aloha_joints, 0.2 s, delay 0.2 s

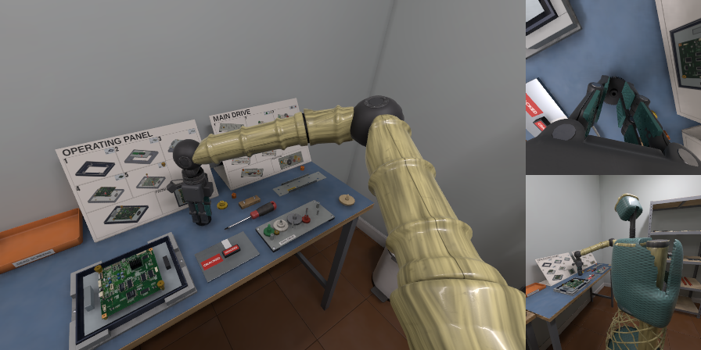R joints 104 29 70 101 100 75 5, 737 -28 37, -1 0 -100, 89 -45 0, 24. Torso joints 590. Base. Head -20 35. Camera 133 -30 605, 77 -27 -58, -33 -94 0
[1.814, 0.506, 1.216, 1.754, 1.748, 1.311, 0.084, 0.22, 0.590, 0.000, 0.000, 0.000, -0.341, 0.619]

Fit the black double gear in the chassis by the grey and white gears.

[1.812, 0.505, 1.214, 1.754, 1.746, 1.309, 0.085, 0.00, 0.590, 0.000, 0.000, 0.000, -0.341, 0.619]
